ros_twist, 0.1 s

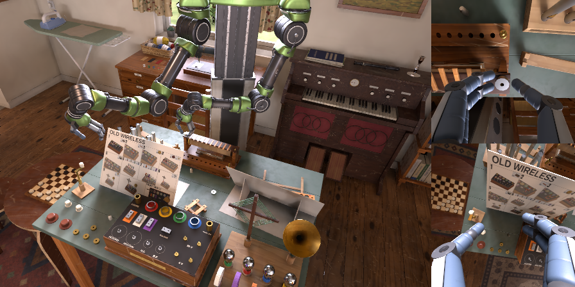R 418 -655 358, -24 17 -96, 11 98 14, 65, tips 0 -42 145, 12 40 146, -12 41 147. L 118 -275 140, 1 2 -100, -52 -85 -3, 29, tips 0 23 145, 12 -22 146, -12 -23 146. Base. Camera 1405 -209 1133, -77 6 -64, 5 100 3

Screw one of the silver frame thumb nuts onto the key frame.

right_twist: {linear: {x: 0.000, y: 0.000, z: 0.000}, angular: {x: 0.00, y: 0.00, z: 0.00}}
right_gripper: {position: 0.066}
right_thumb: {thumb_x: 0.000, thumb_y: 0.000, thumb_z: 0.000}
right_index: {index_x: 0.000, index_y: 0.000, index_z: 0.000}
right_middle: {middle_x: 0.000, middle_y: 0.000, middle_z: 0.000}
left_twist: {linear: {x: 0.002, y: 0.002, z: -0.008}, angular: {x: 0.01, y: 0.00, z: 1.09}}
left_gripper: {position: 0.029}
left_thumb: {thumb_x: 0.000, thumb_y: 0.000, thumb_z: 0.000}
left_index: {index_x: 0.000, index_y: 0.000, index_z: 0.000}
left_middle: {middle_x: 0.000, middle_y: 0.000, middle_z: 0.000}
cmd_vel: {linear: {x: 0.000, y: 0.000}, angular: {z: 0.00}}
